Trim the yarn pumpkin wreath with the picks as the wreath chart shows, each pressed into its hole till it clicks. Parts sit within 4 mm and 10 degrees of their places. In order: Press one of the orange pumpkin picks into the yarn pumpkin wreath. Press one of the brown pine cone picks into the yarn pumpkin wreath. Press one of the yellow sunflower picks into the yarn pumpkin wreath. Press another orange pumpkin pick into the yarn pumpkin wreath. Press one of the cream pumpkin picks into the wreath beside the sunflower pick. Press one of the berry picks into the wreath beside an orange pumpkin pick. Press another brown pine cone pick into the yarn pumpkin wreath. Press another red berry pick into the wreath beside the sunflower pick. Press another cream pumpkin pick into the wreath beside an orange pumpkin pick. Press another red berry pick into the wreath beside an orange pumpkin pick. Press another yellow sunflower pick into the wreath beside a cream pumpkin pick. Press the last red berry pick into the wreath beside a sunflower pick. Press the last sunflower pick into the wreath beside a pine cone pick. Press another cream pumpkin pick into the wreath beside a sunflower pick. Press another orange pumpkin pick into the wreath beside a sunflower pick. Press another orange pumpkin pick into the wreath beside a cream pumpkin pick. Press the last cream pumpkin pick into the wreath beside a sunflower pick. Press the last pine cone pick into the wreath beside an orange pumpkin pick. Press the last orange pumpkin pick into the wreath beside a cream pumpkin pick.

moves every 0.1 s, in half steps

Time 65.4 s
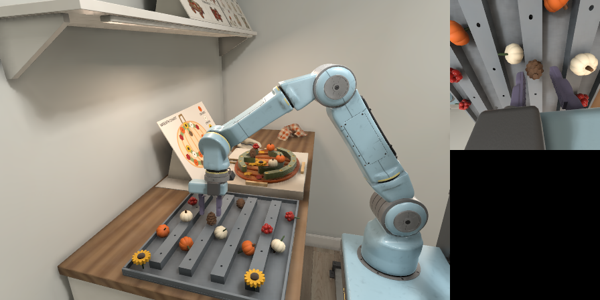C520 R488611417495598480402500522037e564524423

R502540499
R500528500
R496514502
hold
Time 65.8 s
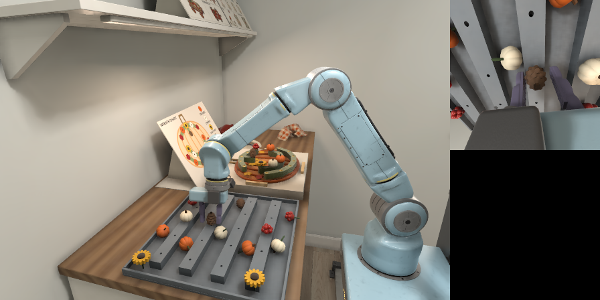C520 R488618417495598480402500522037e561526424

hold
R500500500
hold
R500500500500500500463
hold
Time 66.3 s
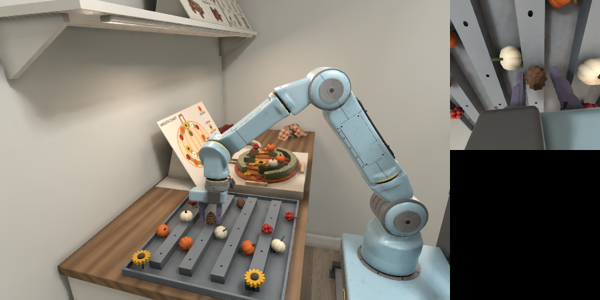C520 R488618417495598480402499522037e561526424

hold
hold
hold
hold
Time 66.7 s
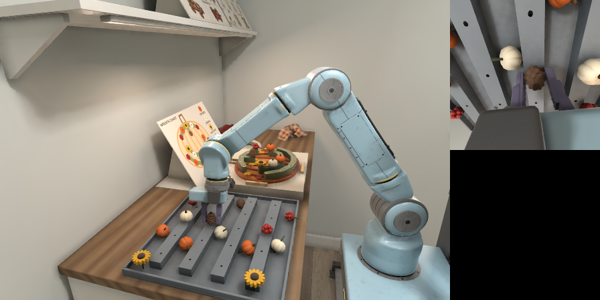C520 R488618417495598480402499522030e561526424

R500474500
R502446504500502500500
R515430517500508500500
R528428535500514500500
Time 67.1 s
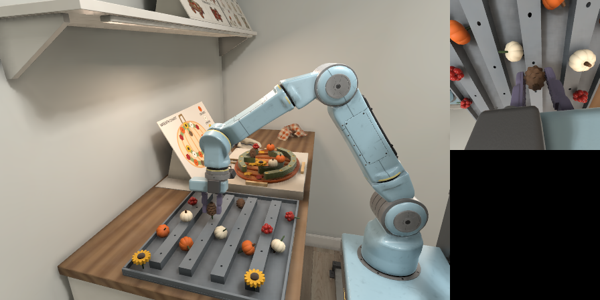C520 R489608418494598480403499525030e566523424

R549434559500520500500
R564446578499524498500
R571460588499524498500
R572470589500522500500
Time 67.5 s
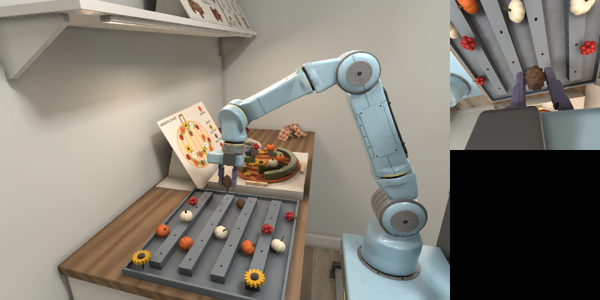C520 R500597432491598481408499539030e580516426

R574476593500522500500
R578480596500522500500
R577486594499520498500
R576490592499520498500
